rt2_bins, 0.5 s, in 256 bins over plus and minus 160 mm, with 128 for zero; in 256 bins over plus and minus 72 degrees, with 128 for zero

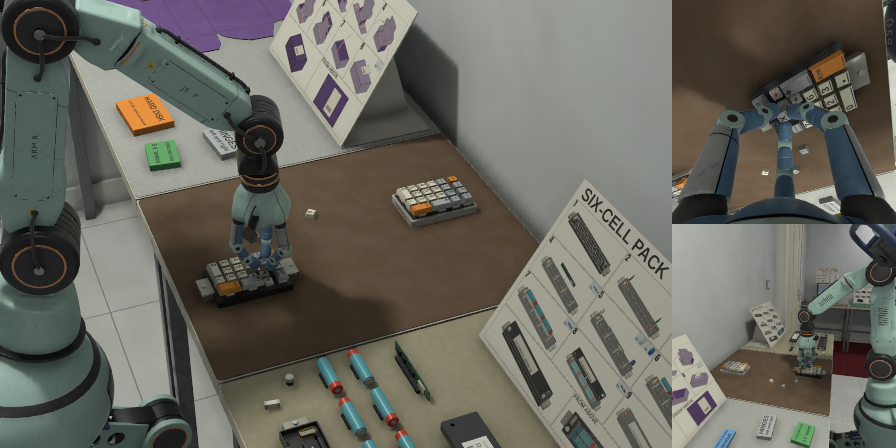R 307 -67 51, 0 -1 -100, -49 87 -1, 13, tips 0 -14 147, 11 6 146, -13 9 147. Base. Camera -119 -1418 1199, 30 74 -61, 93 -37 1

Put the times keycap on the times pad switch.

0 127 127 125 128 128 125 255 128 128 128 127 128 128 129 127 127 128 128 128
